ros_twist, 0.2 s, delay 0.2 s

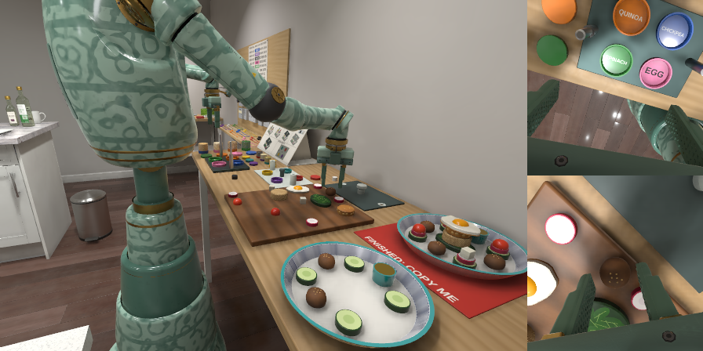R 542 -223 56, 0 0 -100, 78 -62 0, 44. L 307 353 192, 0 0 -100, 0 -100 0, 110. Base. Camera -33 -863 357, 42 85 -32, 90 -44 2

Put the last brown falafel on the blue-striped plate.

right_twist: {linear: {x: -0.001, y: 0.001, z: -0.026}, angular: {x: 0.00, y: 0.00, z: 0.00}}
right_gripper: {position: 0.044}
left_twist: {linear: {x: 0.000, y: 0.000, z: 0.000}, angular: {x: 0.00, y: 0.00, z: 0.00}}
left_gripper: {position: 0.110}
cmd_vel: {linear: {x: 0.000, y: 0.000}, angular: {z: 0.00}}
